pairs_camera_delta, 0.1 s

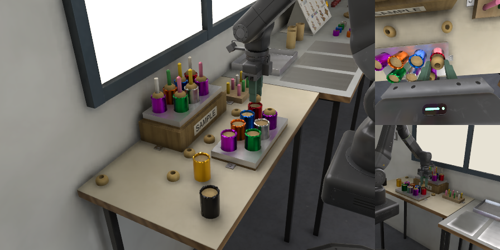R 215 -94 1126, 7 86 50, 52 -46 72, 34. Base. Camera 607, -7 -86 -50

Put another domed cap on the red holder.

position x=+1 y=+10 z=+6 rotation rx=-0.1 ry=+0.0 rz=+0.0 grip=-8 | base forward=+0 left=+0 turn_left=+0.0
